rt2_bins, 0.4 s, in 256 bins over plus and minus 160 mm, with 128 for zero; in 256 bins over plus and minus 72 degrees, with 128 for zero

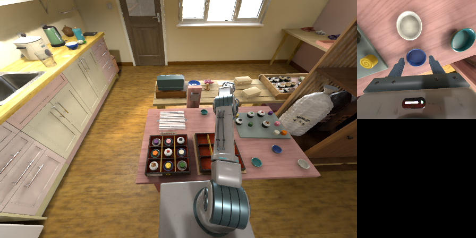R 729 -236 840, 0 0 -100, 35 94 0, 66. Base. Camera 2 146 1570, 66 -4 -75, -5 -100 0

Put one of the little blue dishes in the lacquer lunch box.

0 128 127 118 128 128 128 103 128 128 128
